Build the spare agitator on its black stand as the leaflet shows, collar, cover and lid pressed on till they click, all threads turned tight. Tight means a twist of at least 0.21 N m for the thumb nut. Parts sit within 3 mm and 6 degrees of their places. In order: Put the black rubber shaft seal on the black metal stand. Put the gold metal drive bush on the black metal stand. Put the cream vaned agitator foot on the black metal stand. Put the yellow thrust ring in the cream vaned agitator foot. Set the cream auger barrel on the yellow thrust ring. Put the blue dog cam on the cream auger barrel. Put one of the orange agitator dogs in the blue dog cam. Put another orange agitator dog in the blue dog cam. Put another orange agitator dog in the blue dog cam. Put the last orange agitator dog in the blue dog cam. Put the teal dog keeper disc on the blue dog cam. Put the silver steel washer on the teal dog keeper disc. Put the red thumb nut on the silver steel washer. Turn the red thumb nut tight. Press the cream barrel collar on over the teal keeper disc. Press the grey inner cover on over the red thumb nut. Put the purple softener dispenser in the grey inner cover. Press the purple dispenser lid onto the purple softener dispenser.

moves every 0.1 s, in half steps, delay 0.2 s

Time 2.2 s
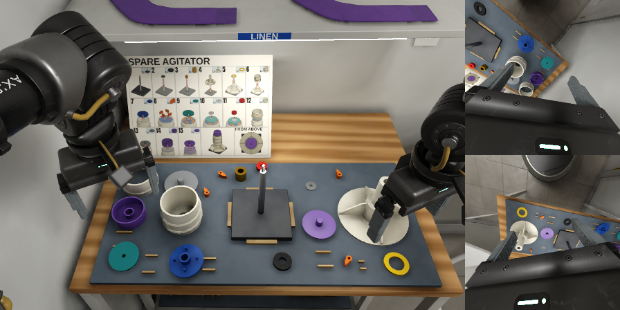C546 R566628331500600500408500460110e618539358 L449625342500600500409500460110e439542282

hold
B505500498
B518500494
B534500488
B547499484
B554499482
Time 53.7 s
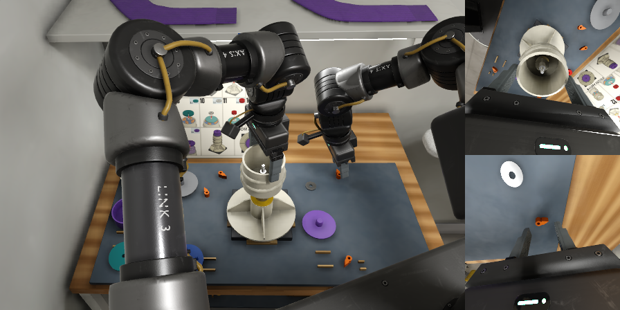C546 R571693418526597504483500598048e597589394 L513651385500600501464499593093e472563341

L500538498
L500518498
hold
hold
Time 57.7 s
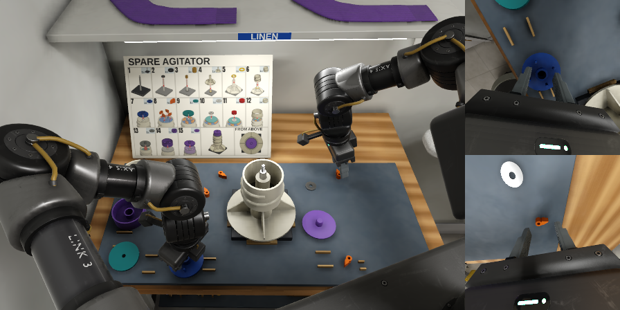C546 R571693418526597504483500598048e597589394 L467696353488598518558492581044e428591330

hold
hold
L500498500498500500469
hold
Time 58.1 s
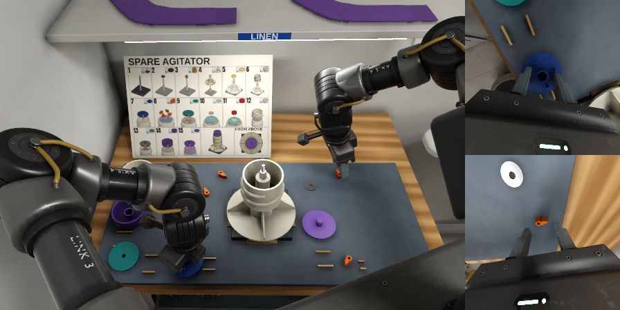C546 R571693418526597504483500598048e597589394 L467697353488598518558492581044e428593330

hold
hold
hold
hold
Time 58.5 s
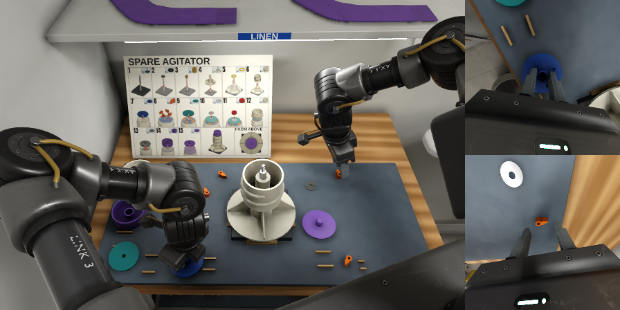C546 R571693418526597504483500598048e597589394 L467697353488598517558492581024e428593330

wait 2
L500480500
L500458500
L504424503502512500500
L511402506500526502500e502416480
L521388515499544504500e507406477
L532386523499558504500e512408474
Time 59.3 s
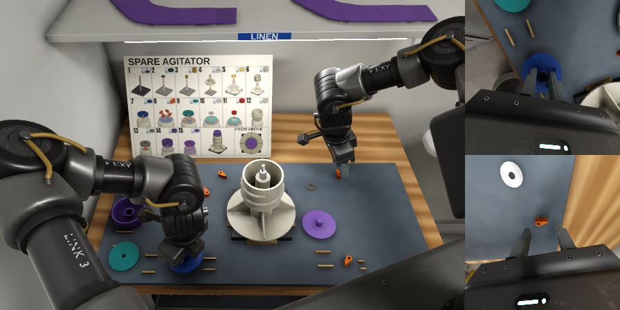C546 R571693418526597504483500598048e597589394 L468689353489598518560492580024e427587329

L541398529499566504500
L548410535499568504500
L553424538501568504500
L559430541502568502500
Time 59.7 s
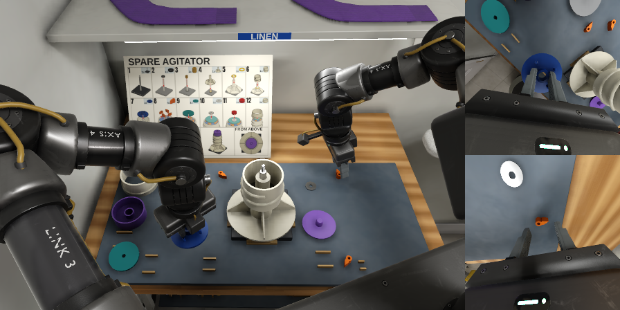C546 R571693418526597504483500598048e597590394 L473667357493598521584494553024e429569324

L564440544502568502500e532464505
L568442547504570503500e539466508
L573450550504570503500
L579454553504568503500
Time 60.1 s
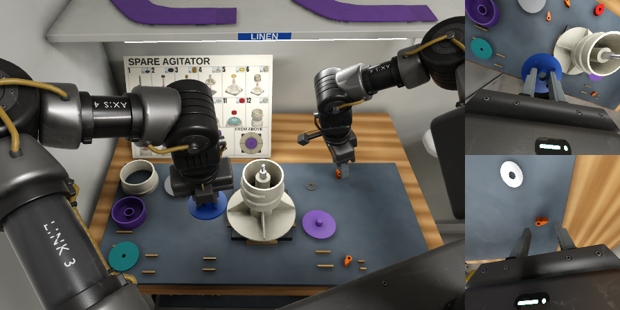C546 R571693418526597504483500598048e597589394 L485653365501597523599496509024e434560323

L584462558504564503500
L589470562504560501500
L580490556504544501500
L564510544504530501500e557510532
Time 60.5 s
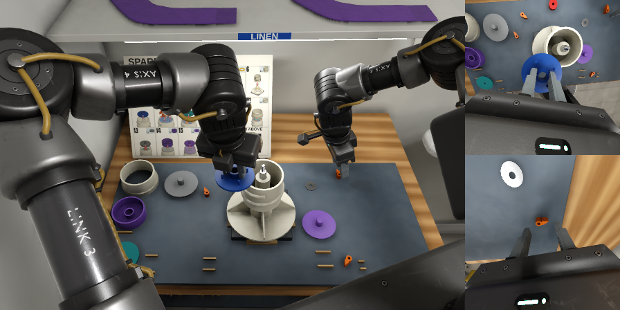C546 R571693418526597504483500598048e597589394 L502643377511597522591499458024e448556330

L537526526502516500500e536514524
L518530512
L504520503
L500508500
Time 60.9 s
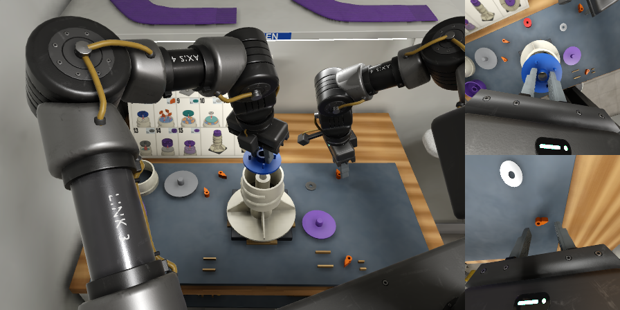C546 R571693418526597504483500598048e598589394 L513645385514597521581500442024e456558334

hold
hold
hold
hold
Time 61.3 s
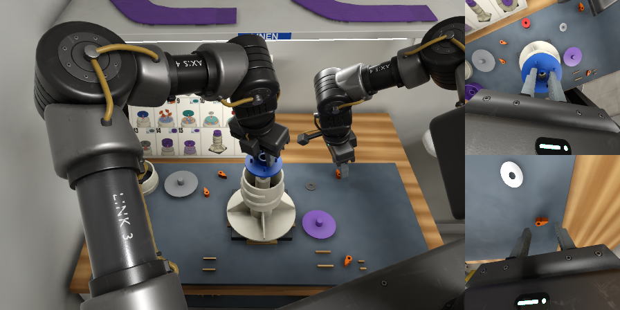C546 R571693418526597504483500598048e597589394 L514647385515597521581500442024e457559335

hold
L500512498501500496500
L500524498
L498532500501498496500
L498530500
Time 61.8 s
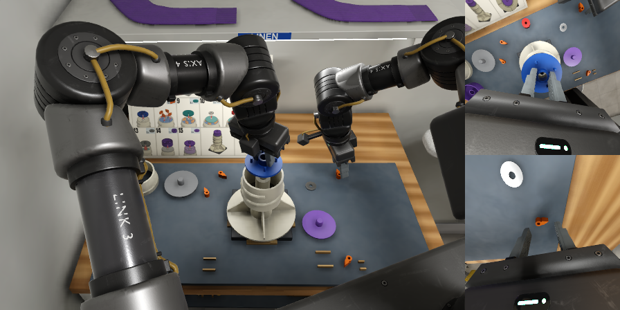C546 R571693418526597504483500598048e598589394 L514649385516596521581499442024e456561336

L500528500
L500526500
L500528500
L500526498
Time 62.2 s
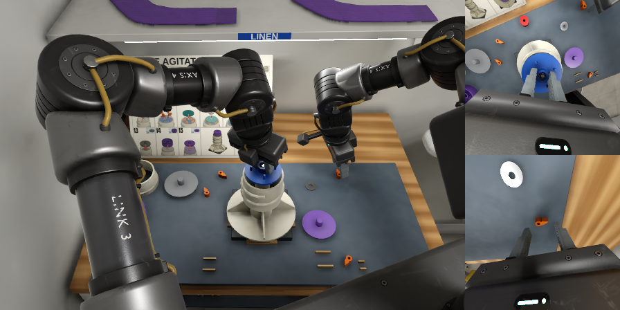C546 R571693418526597504483500598048e598589394 L514655385517596522582499442024e455565338

L500516500
hold
hold
hold
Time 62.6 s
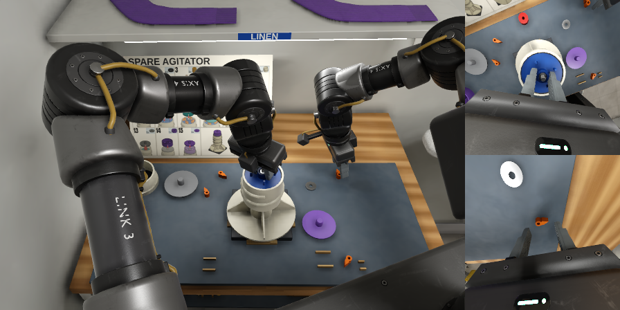C546 R571693418526597504483500598048e598589394 L514659385517596522582499442024e455568339

hold
L500500500500502500511
hold
hold
hold
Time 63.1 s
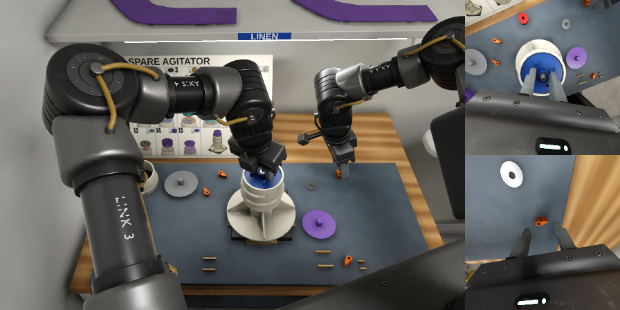C546 R571693418526597504483500598048e597589394 L514659385517596522581499442035e455568339

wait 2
R500510500 L499480496
R500522500 L491460492
R500526500500498500500 L462450488498506502500
R500522500 L426460482495514505500
R498512500 L392490477490526510500e445480462
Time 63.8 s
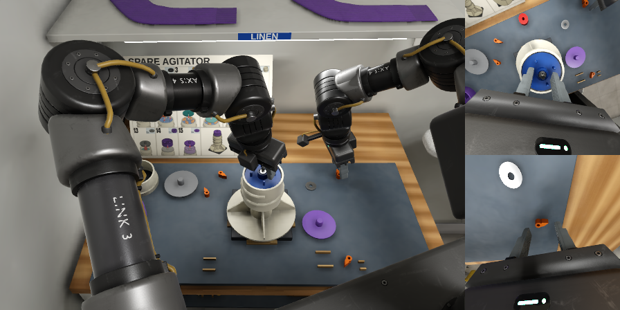C546 R571696418526597504482500598048e597592394 L513654384517596522581499442035e452564336

R498506500500500500469 L374520478487536514503e448492467
L367544480485542515500e457506479
L371554483486544518500
L379558485488542518500
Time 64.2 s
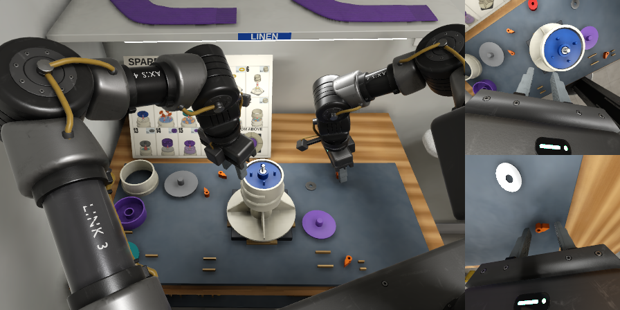C546 R570698418526597505482500598047e596593394 L491654380513598512568500427036e442562329

L386558486490536516500e470536498
L402554488493528515500e467546499
L422550490496520511500e465550499
L450540496499512506500e476538499
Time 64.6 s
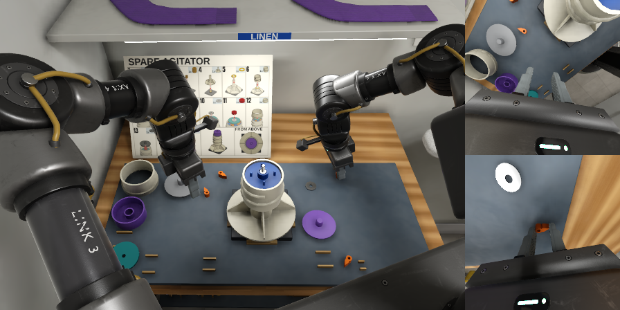C546 R571698418525597505482500598027e597593394 L470664378505600502549500413038e437566328

L470530498e484526499
L488516499
L496506499
hold
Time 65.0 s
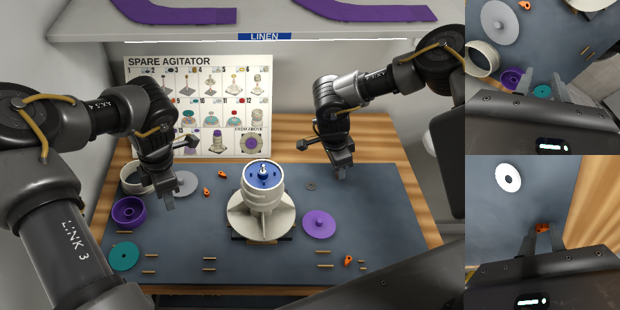C546 R571698418526597505482500598027e597593394 L458672376500600500540500408038e432574328

hold
R500480498
R497460495
R483440476500504500500
R467432454500506500500
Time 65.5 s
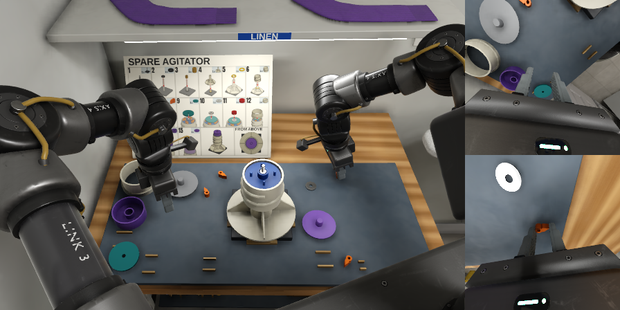C546 R571696418525597505482500598027e597591394 L457673376500600500540500408038e431574328

R450428436500510500500 L500500498
R441428430500514500500e463446482
R435428431498518500500e450440475
R432428435498520500500e445438470
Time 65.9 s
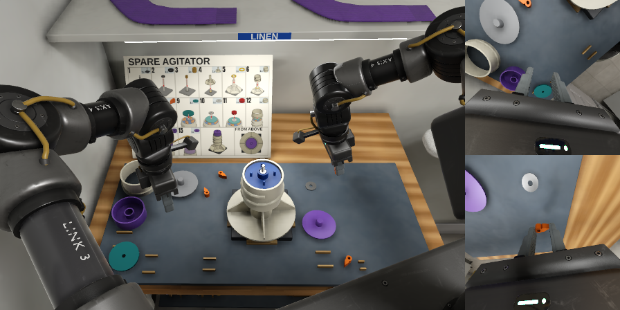C546 R563682408525597504487500599027e594581392 L457673376500600500540500408038e431574328

R427428438498520500500e440440465
R426428442500520500500e439442461
R423428449500520500500e434442453
R420428455500520500500e433446449
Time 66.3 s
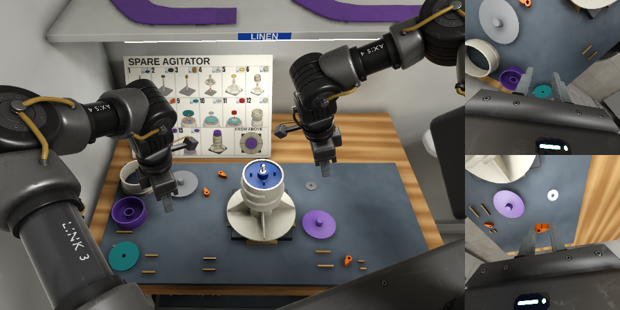C546 R551670397526597501498500600027e586571387 L457673376500600500540500408038e431574328

R416432464500518500500e431458449
R416438474500516500500e428466444
R419456487498512500500e426476444
R429476497500508500500
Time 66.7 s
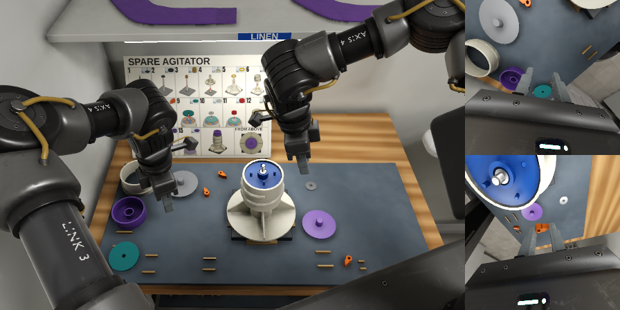C546 R536656388526597497512499599027e573561377 L457673376500600500540500408038e431574328

R454504503
R479522504
R497522504
hold
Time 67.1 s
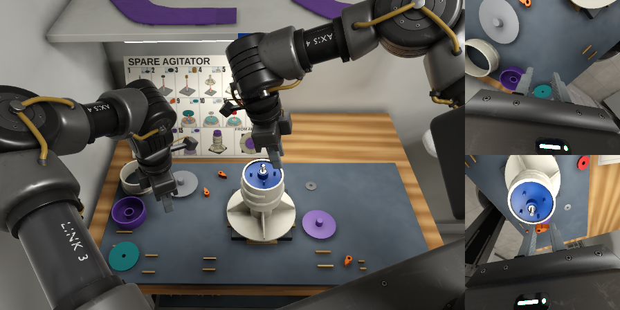C546 R521651386526596496518500598027e559560368 L457673376500600500540500408038e431574328

hold
hold
hold
hold
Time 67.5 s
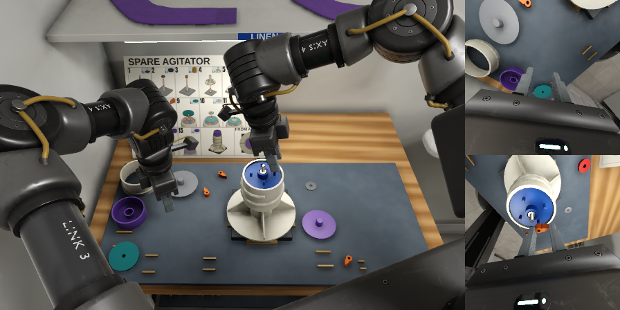C546 R521653387526597496518500598027e559561369 L458673376500600500540500408038e431574328

hold
hold
hold
R502502500
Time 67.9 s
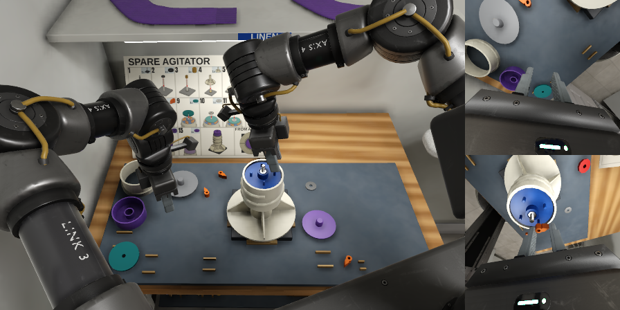C546 R521653387526597496518500598027e559561369 L457673376500600500540500408038e431574328

R502506500
R502510500
R500510500
R500510500
R500510498
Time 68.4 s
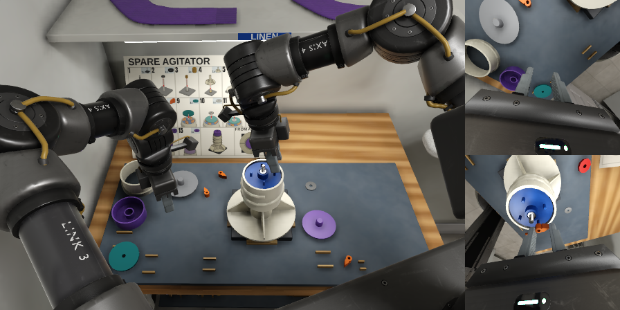C546 R521654387526597496518500598027e559561369 L457673376500600500540500408038e431574328

R500514498
R502516500
R502512500
hold
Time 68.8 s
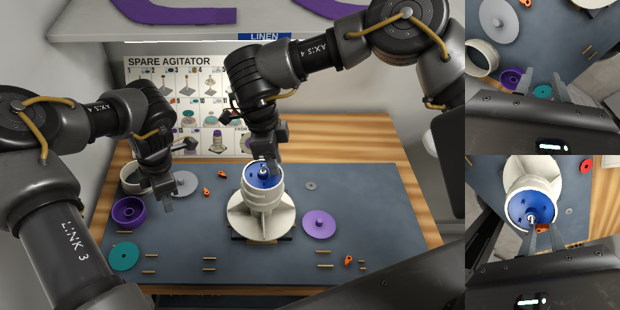C546 R521657387526597496518500598027e558564370 L457673376500600500540500408038e431574328

hold
hold
hold
R500500500500498500510
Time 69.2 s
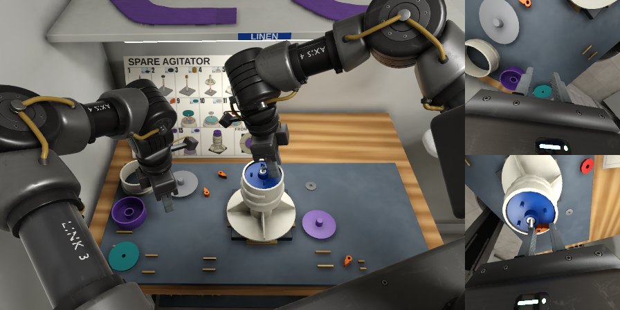C546 R521658387526597496518500598027e559564371 L457673376500600500540500408038e431574328

hold
hold
hold
hold
hold
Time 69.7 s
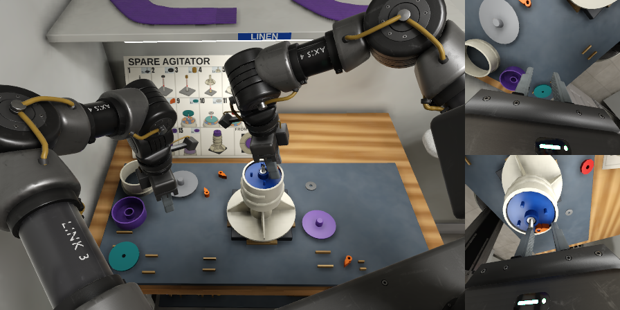C546 R521658387526597496517500599037e558564371 L457673376500600500540500408038e431574328

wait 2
R496480499
R498462498500502500500 L502498502
R519460477500506502500 L508494510
R547478453501510506503 L518490522
R573514436502516511500 L534498544
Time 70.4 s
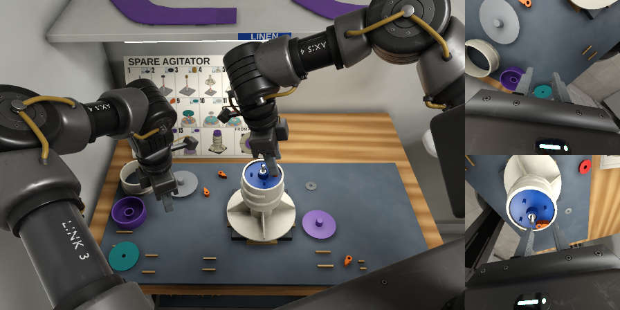C546 R521653386526597496518500598037e558562369 L457673377500600500540500408038e431574328

R587546428503522513505 L548514563
R589570427503528515500 L556532573
R585578428505532515500e589546553 L555544577
R580582429505532515500e571552543 L551552570
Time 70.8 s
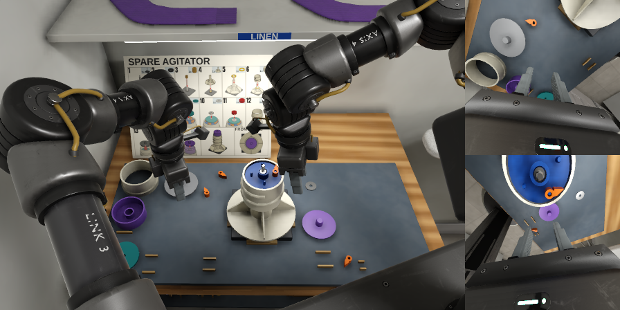C546 R535657373518598495530499595042e576560378 L465674386500600500540500408038e439576334

R578586429505530515504e553560538 L546558563
R573586436505528513500 L535558548e564568536
R567586443506524511500 L524556534e544564524
R555580454504518509500 L512548519
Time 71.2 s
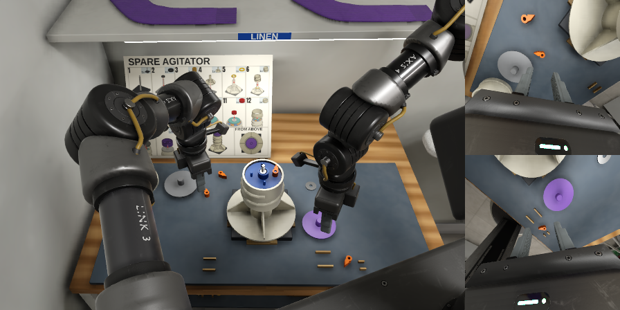C546 R551674359506600497549500587046e590570388 L475684400500600500540500408038e455586344

R538570467503512507500 L505536507
R523556480504508503500 L502520500
R512542490
R505522497
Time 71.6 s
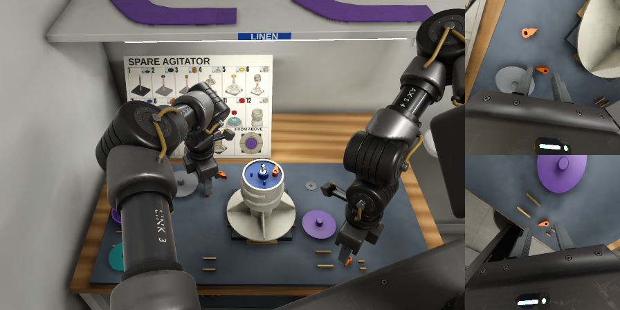C546 R561689351500600499559501581046e592585392 L477693403500600500540500408038e462596348

R500508498
hold
hold
hold
